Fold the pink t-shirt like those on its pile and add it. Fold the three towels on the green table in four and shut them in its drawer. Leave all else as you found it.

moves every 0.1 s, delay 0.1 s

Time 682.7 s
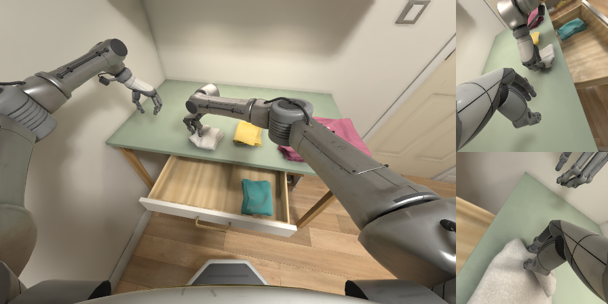C549 R456629399513599495409514539007t515532635i525555636m508556636r489552632e536558334 L405600406483599496404483479036t514475634i524423635m506424635r488423631e382545319 E500549

R501480497t506543481
R501479497t506544481i494478489m499486493
R503479497t506544481
R506478497t506544481
R508479496t506544481
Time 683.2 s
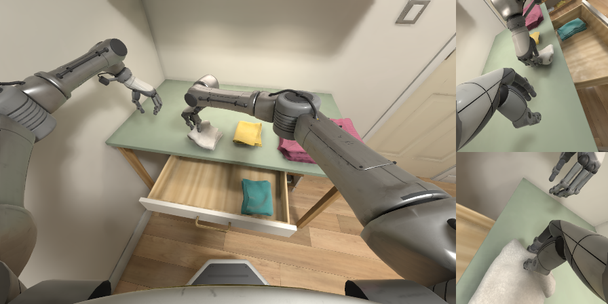C549 R457619398513599495409514539006t515532636i525554636m510555636r489551631e541553335 L405600406483599496404483479036t514475634i524423635m506424635r488423631e382545319 E500549

R509480496t506544481
R509481495t506544481e508488502
R509480495t506544481
R510480495500499500500t506544481
R511481495t506544481
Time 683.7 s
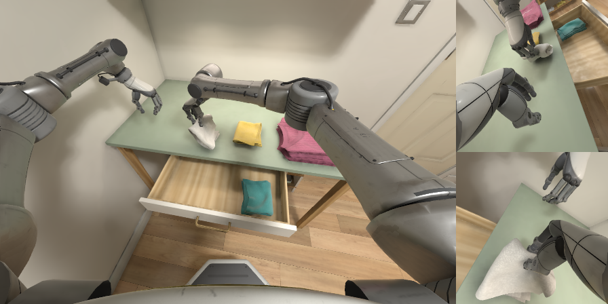C549 R460610397513599495409514539006t515532636i525554636m509555636r489551631e546547337 L405600406483599496404483479036t514475634i524423635m506424635r488423631e382545319 E500549

R511484495t506544481
R510486495499499500500t506544481
R508489496t506544481
R505491497t506544481
R503495497t506544481
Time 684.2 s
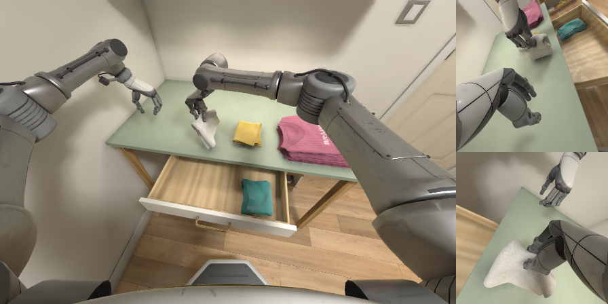C549 R465603395513599495408514538006t515532636i525554636m509555636r489551631e553543337 L405600406483599496404483479036t514475634i524423635m506424635r488423631e382545319 E500549

R502497498500499500500t506544481
Rt506544481
Rt506544481
Rt506544481
Rt506544481
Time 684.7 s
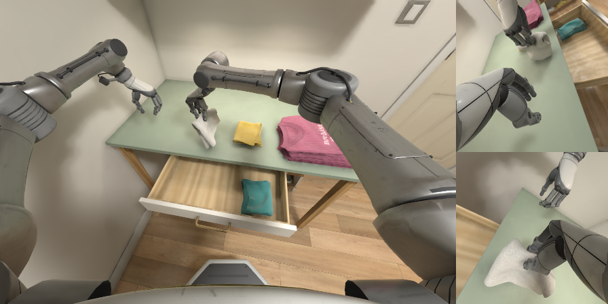C549 R465602395513599495408514537006t515532636i525554636m509555636r489551631e553543337 L405600406483599496404483479036t514475634i524423635m506424635r488423631e382545319 E500549

Rt506544481
Rt506544481
Rt506544481
Rt506544481
R502498498t506544481
R505494495t506544481
R508489492500499500500t506544481
R511484488500498501500t506544481
R513484485500497501500t506544481
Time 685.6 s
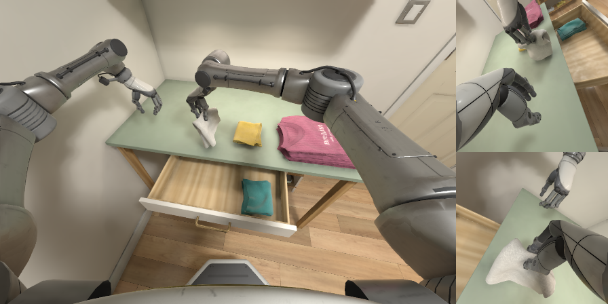C549 R467600393513599495408514537006t515532636i525554636m509555636r489551631e556542337 L405600406483599496404483479036t514475634i524423635m506424635r488423631e382545319 E500549

R514487481500497500500t506544481
R514491478500498500500t506544481e520492498
R514493476500498501500t506544481
R514495474499498501500t506544481
R514496473499498501500t506544481
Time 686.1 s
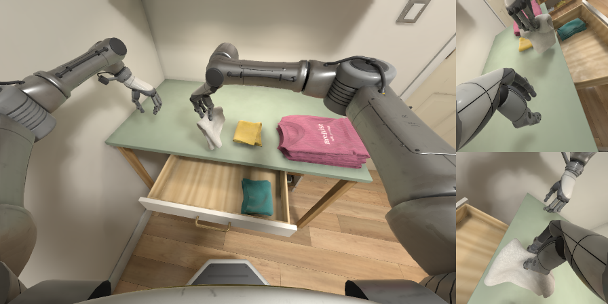C549 R474592383512599497406513533006t515532636i525554636m509556636r489551631e571536336 L405599406484599496404483479036t514475634i524423635m506424635r488423631e382544319 E500549

R513497471499498501500t506544481
R513497471500498501500t506544481
R513497470500498501500t506544481
R512498471500498501500t506544481
R512499470499498501500t506544481
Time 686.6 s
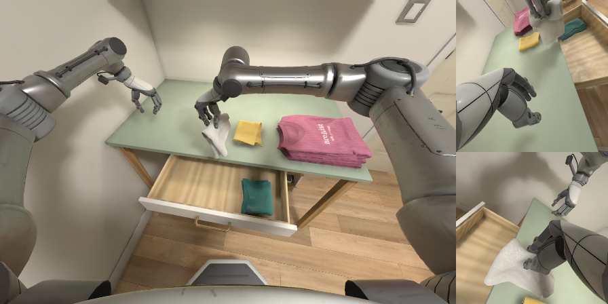C549 R480591370511599498405511531006t515533636i525554636m509556636r489551631e581536333 L405599406484599496404483479036t514475634i524423635m506424635r488423631e382544319 E500549

R512500470t506544481
R512501469499498500500t506544481
R511503468t506544481
R511505467t506544481e515500494
R511507467499499500500t506544481e515503494
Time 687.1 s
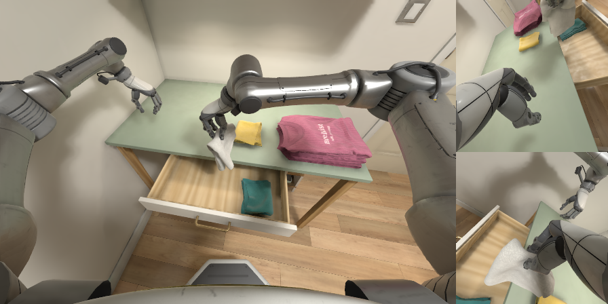C549 R486592352510599497405510528006t515533636i525554636m509556637r489551631e593537329 L405599406483599496404483479036t514475634i524423635m506424635r488423631e382544319 E500549

R511507469500498500500t506544481e514505494
R510509473t506544481
R508510478499498500500t506544481
R507512484t506544481
R506516489499499499500t506544481
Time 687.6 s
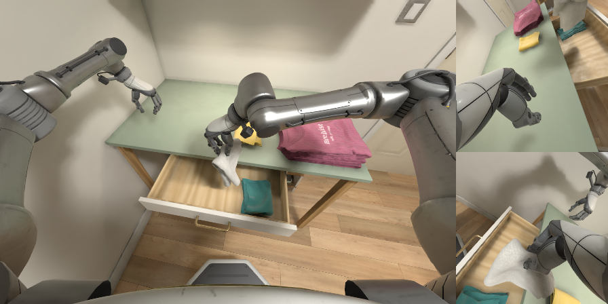C549 R490597340510599498404510526006t515533636i525554636m509556637r489551631e598540327 L405599406483599496404483479036t514475634i524423635m506424635r488423631e382545319 E500549

R505522492t506544481
R504527494499499498500t506544481
R503531495t506544481
R501531496500500498500t506544481
R499530498t506544481
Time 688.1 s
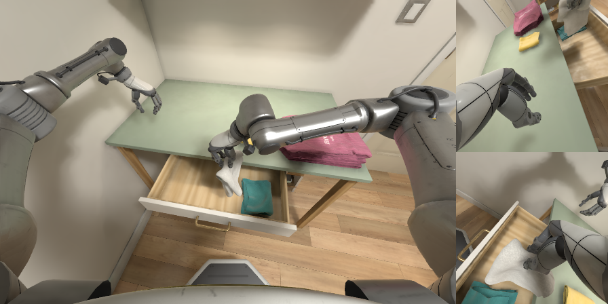C549 R493611336513599496404513525006t515533636i525554636m509556637r489551631e598551326 L405600406483599496404483479036t514475634i524423635m506424635r488423631e382545319 E500549

R496528499500500499500t506544481m496486493
R491527500t506544481
R487525502500499499500t506544481
R485524502t506544481
R484521502t506544481
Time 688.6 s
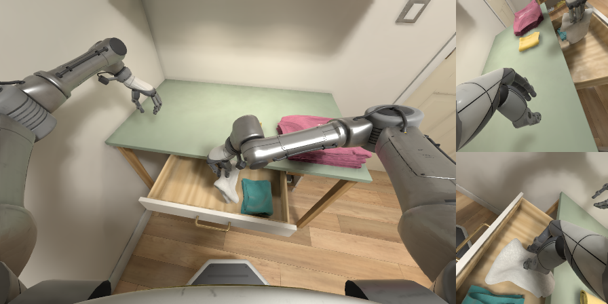C549 R489624336515599496405516525006t515533636i525554636m508556637r489551631e593560327 L405600406483599496404483479036t514475634i524423635m506424635r488423631e381545319 E500549

R481518502t506544481
R479516503t506544481
R476515503t506544481
R475514504t506544481e473511504
R475514504t506544481e473511503
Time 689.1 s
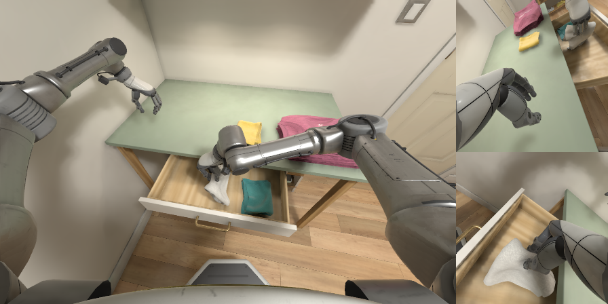C549 R477636338515599495405516525006t515532636i525554636m508556637r489551631e579569330 L405600406483599496404483479036t514475634i524423635m506424635r488423631e382544319 E500549

R476514503t506544481e475511502
R476514503t506544481e475511502
R476513503t506544481e474510501
R476513503t506544481
R476512503t506544481
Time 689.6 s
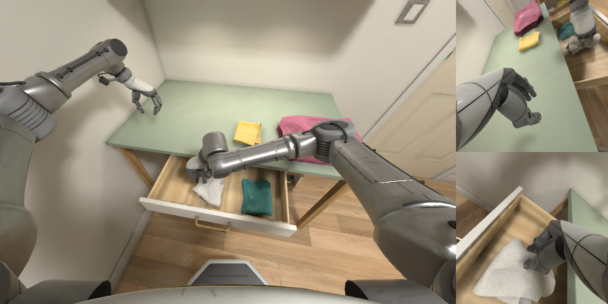C549 R465643340516599495405516525006t515532636i525554636m508556637r489551631e568574331 L405600406483599496404483479036t514475634i524423635m506424635r488423631e382545319 E500549

R475512504501500502500t506544481
R476511504t506544481
R479509503501500502500t506544481
R482507502501500502500t506544481
R486505501501500502500t506544481
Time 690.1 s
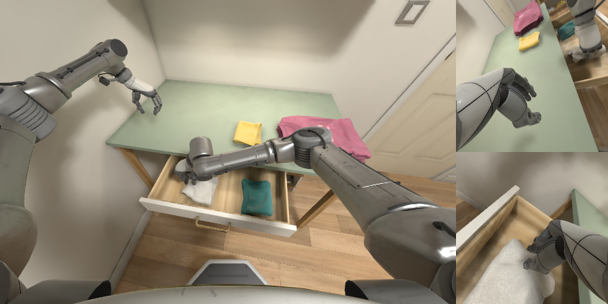C549 R451651343514599496404514525006t515533636i525554636m508556637r489551631e554580329 L405601406483599496404483479036t514475634i524423635m506424635r488423631e382545319 E500549

R491502501501500502500t506544481
R496500500t506544481
Rt506544481
Rt506544481
R501499499t506544481
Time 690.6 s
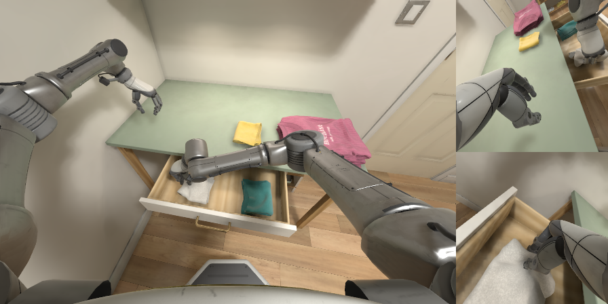C549 R447652343512599497404512525006t515533636i525554636m508556637r489551631e552581329 L405600406483599496404483479036t514475634i524423635m506424635r488423631e382545319 E500549

Rt506544481
Rt506544481
R500499500t506544481
Rt506544481
Rt506544481
Rt506544481
Rt506544481
Rt506544481
R499500500t506544481
R497502500501501501500t506544481
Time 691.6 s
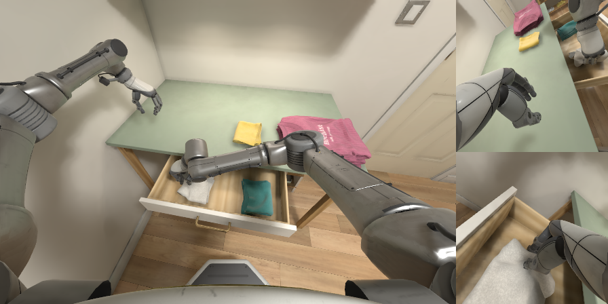C549 R447652344512599497404512525006t515533636i525554636m508556637r489551631e552581329 L405600406483599496404483479036t514475634i524423635m506424635r488423631e382545319 E500549

R493503500t506544481
R490505500501500502500t506544481
R488505501501499503500t506544481
R488506501501500503500t506544481
R488505501501500503500t506544481
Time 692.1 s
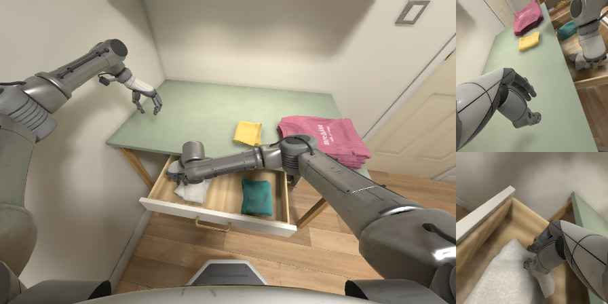C549 R442655345509600498404509526006t515533636i525555636m508556637r489551631e547585327 L405601406483599496404483479036t514475634i524423635m506424635r488423631e382545319 E500549

R489505501501500503500t506544481
R492504501t506544481i494477489
R494502500501500502500t506544481
R497501500t506544481
R499501500500500501500t506544481
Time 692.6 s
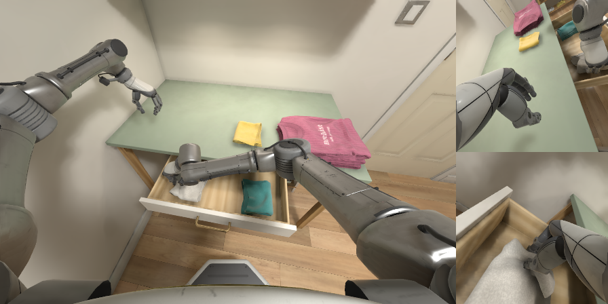C549 R437657346506600499404506526006t515533636i525554636m508556637r489551631e544587326 L405600406483599496404483479036t514475634i524423635m506424635r488423631e382545319 E500549

Rt506544481
Rt506544481
Rt506544481
Rt505537485i495484492m498490494r500500499
Rt502517494i499503500m499505498r500508500
Rt499497498i499517500m499514499r500519501
Rt499491499i495522500m500517499r500523501
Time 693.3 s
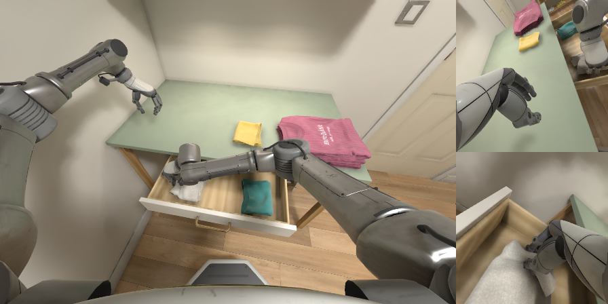C549 R437657346505600499404505526009t516534635i529557636m507561637r488556631e544587325 L405601406483599496404483479036t514475634i524423635m506424635r488423631e382545319 E500549

Rt498488499i497520499m499516498r500519499
Rt498489500i498512499m500509499r500510499
Rt499493499i500503499m500503499
Rt499495500i500498500
Rt500498500i501501501m500501501
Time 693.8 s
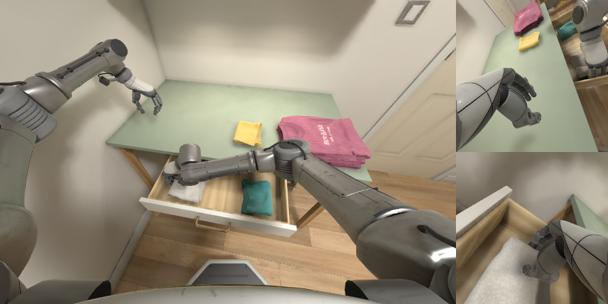C549 R437657346505600499404505526039t514522633i525579635m506577635r488578631e544587325 L405600406483599496404483479036t514475634i524423635m506424635r488423631e382545319 E500549

Rt501508500i500499500m500499500r500497500
R502498499t502519497i499494498m500496499r500496500
Rt503528493i499488497m500493498
Rt502522494
R501498498t500508499i500496500r500497500
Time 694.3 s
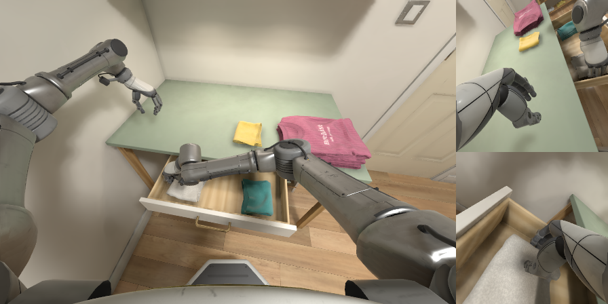C549 R437657346505600499404505526014t517541630i524571633m506573634r488574631e544587325 L405600406483599496404483479036t514475634i524423635m506424635r488423631e382545319 E500549

Rt498498502i500500501m500498501r500496500
R502498499t498495502i500501501m500499501r500496500
Rt498495502r500496500
R502498499t499495501m500499500
Rt499496501i500501500
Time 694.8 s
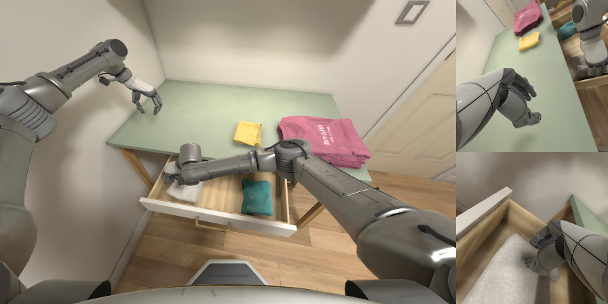C549 R437657346505600499404505526016t517539632i524571635m506571635r489570631e545587326 L405600406483599496404483479036t514475634i524423635m506424635r488423631e382545319 E500549

R502498499t499496501r500499500
R502498499
R502497499
Rt499498501m500501501
Ri501501501
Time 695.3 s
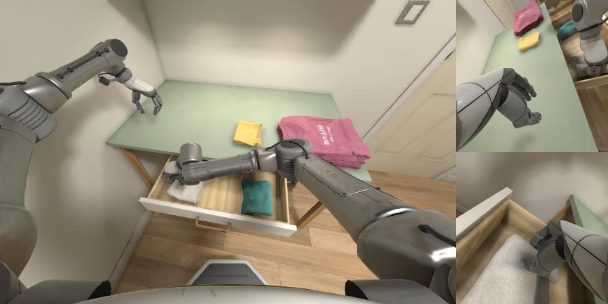C549 R438656345505600499404505526021t516534633i524572635m506570635r489568631e545586326 L405600406483599496404483479036t514475634i524423635m506424635r488423631e382545319 E500549

hold
Rm500499500r500499500
Ri500499500r500498500
Rt500501500
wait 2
R501494499i500499500m500499500
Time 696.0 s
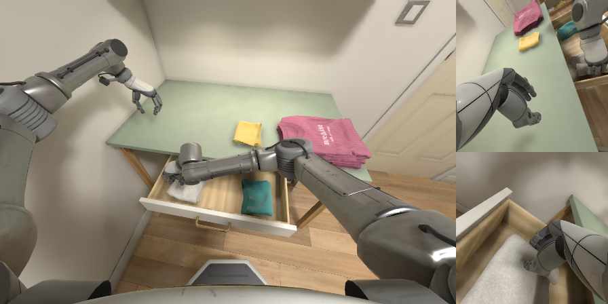C549 R438656345505600499404505526022t516533634i525573636m506570635r489566631e545586326 L405600406483599496404483479036t514475634i524423635m506424635r488423631e382545319 E500549

R502488499e501491505
R502482499
R502478498r500499500
R503475499
R505474499
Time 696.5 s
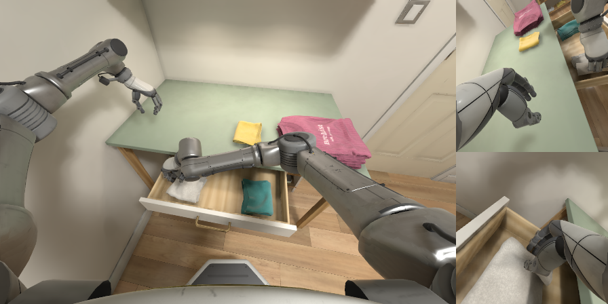C549 R439647345505600499404505526021t516533634i525572636m506569635r489565631e548581329 L405600406483599496404483479036t514475634i524423635m506424635r488423631e382545319 E500549

R507474498t499496500m500503500r500507500
R510475498t499492500i500504500m500506500r500511500
R512475499t499492500i500505500m500507500r500511500
R514476499
R515479498
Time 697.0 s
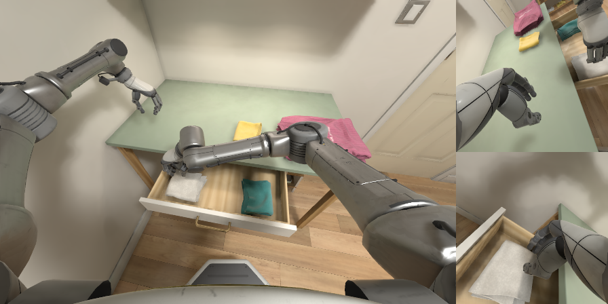C549 R444634345505600499404505526034t514526634i525576636m506576635r489577631e554574332 L405600406483599496404483479036t514475634i524423635m506424635r488423631e382545319 E500549

R515482498
R512486499
R508491499
R505495499
Re501496501
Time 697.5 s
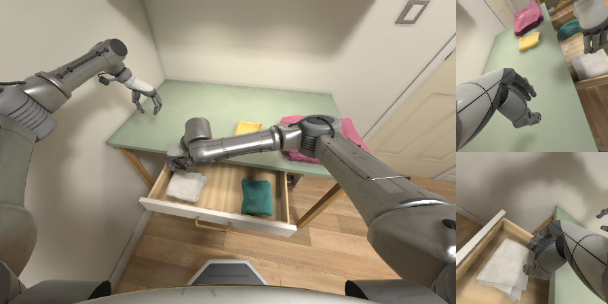C549 R449628345505600499404505526035t514525634i525577636m506577636r489577631e559570333 L405600406483599496404483479036t514475634i524423635m506424635r488423631e382545319 E500549

hold
hold
R506495503t500499500
R512489509t499496500i500504500m500504500r500504500
R520483515500499499500t499492500i500507500m500507500r500507500
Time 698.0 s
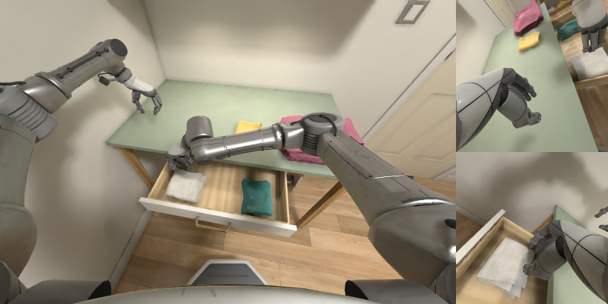C549 R451626347505600499404505526037t514524634i525578636m507578636r489578631e561568333 L405600406483599496404483479036t514475634i524423635m506424635r488423631e382545319 E500549

R525480519t498490500i500510500m500510500r500510500
R528480523499499498500
R530482526
R531486527499499498500
R532490528500499498500
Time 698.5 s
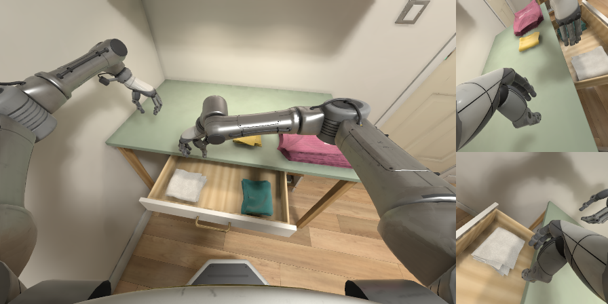C549 R465617359508600498403508524057t513514634i525587636m507587636r488588631e572557334 L405600406483599496404483479036t514475634i524423635m506424635r488423631e382545319 E500549

R532493529500499498500
R533494530500499498500
R533495531499499498500
R533496531e509490499
R532497531500499498500e506493499
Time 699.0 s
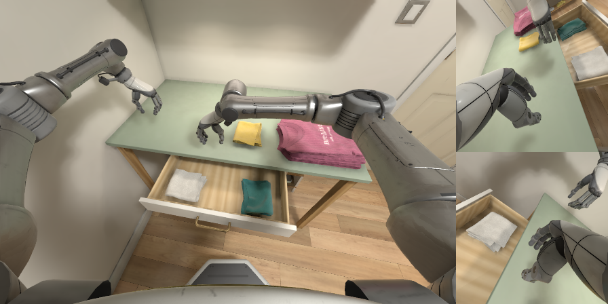C549 R482615376511599497403511522057t513514634i525587636m507588636r488588631e580552333 L405600406483599496404483479036t514475634i524423635m506424635r488423631e382545319 E500549

R532497532500499498500e502497500
R532498532500499498500e499498501
R531499532500499498500
R529502532
R529507531
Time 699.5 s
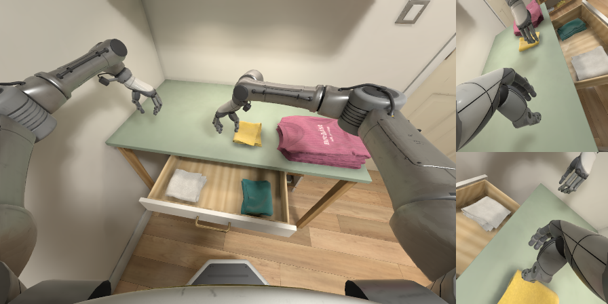C549 R498615393514599497403514520057t513514634i525587636m507588636r488588631e581551333 L405600406483599496404483479036t514475634i524423635m506424635r488423631e381545319 E500549

R526509528500499499500
R523509524500499498500
R516508518
R512506513
hold
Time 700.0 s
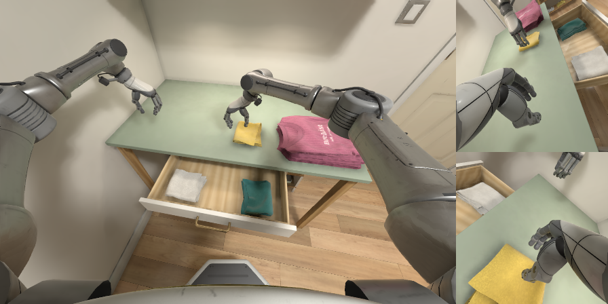C549 R508620405515599496403515519057t513514634i525587636m507588636r488588631e576554334 L405600406483599496404483479036t514475634i524423635m506424635r488423631e381545318 E500549

R503500501
hold
hold
R501503498
R501507499
R501512499
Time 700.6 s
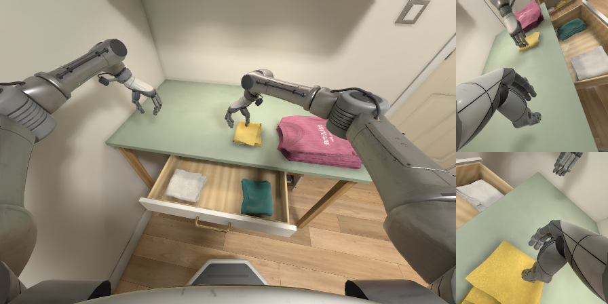C549 R509620406515599497403516519057t513514634i525587636m507588636r488588631e576554334 L405600406483599496404483479036t514475634i524423635m506424635r488423631e381545319 E500549

R502515500
R502516500
R501515499
R501511499
R502507499
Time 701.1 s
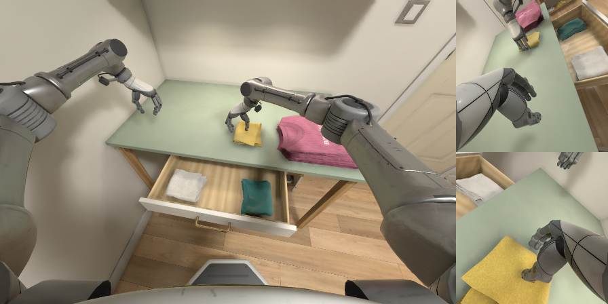C549 R509629406515599496403516519057t513514634i525587636m507588636r488588631e573560333 L405600406483599496404483479036t514475634i524423635m506424635r488423631e381545319 E500549

R502503499
R501501498
hold
hold
R502499499t501504500i500498500m500498500r500498500
R503499498t501507500i500495500m500495500r500495500e497498501
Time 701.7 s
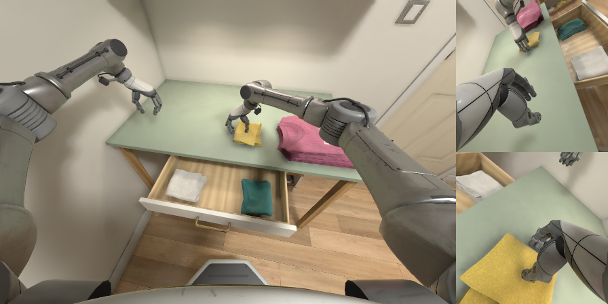C549 R509631406515599497403516519056t513515634i525587636m507587636r488588631e573560333 L405600406483599496404483479036t514475634i524423635m506424635r488423631e381545319 E500549

R504499498m500495500
R503499498t501505500i500495500m500495500r500495500
R503499498t501505500i500495500m500495500r500495500
R503499498i500494500m500495500r500495500
R504500498t501505500i500494500m500494500r500495500
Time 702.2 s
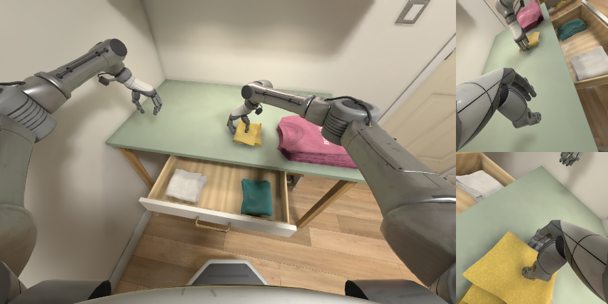C549 R511630406516599497403516519043t514520634i525580636m506580636r489580631e574559333 L405600406483599496404483479036t514475634i524423635m506424635r488423631e381545319 E500549

R503500498t501505500i500494500m500494500r500495500
R503499498t501505500i500494500m500494500r500495500
R503499498t501505500i500494500m500494500r500495500
R504500498t501506500i500494500m500494500r500495500
R504500498t501506500i500494500m500494500r500495500
